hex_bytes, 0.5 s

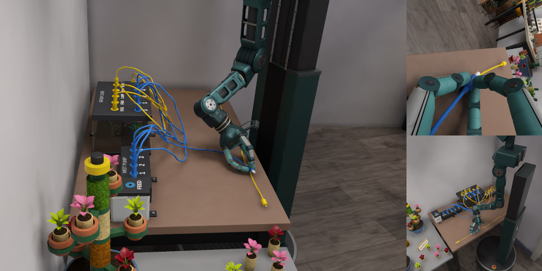R 210 723 1228, 49 49 -72, -58 -44 -69, 7, tips 0 -16 152, 6 3 147, -12 7 152. Base. Camera 1529, 4 45 89, 100 -8 0

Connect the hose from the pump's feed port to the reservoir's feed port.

87D84478881780C7F0FFF8007E580E81480A8177E780C81A800800800
